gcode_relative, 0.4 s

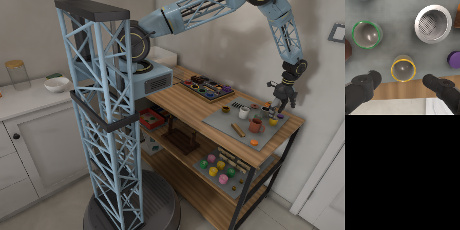R 733 -401 877, 0 1 -100, 99 -10 0, 62, tips 0 -44 176, 30 124 157, 0 41 178, -30 124 157. Base. Camera -413 -721 1499, 59 59 -55, 73 -68 5

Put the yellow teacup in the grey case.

G91 G1 X-0.1 Y-2.5 Z-4.2 A0.0 B0.0 C0.0 S63.6
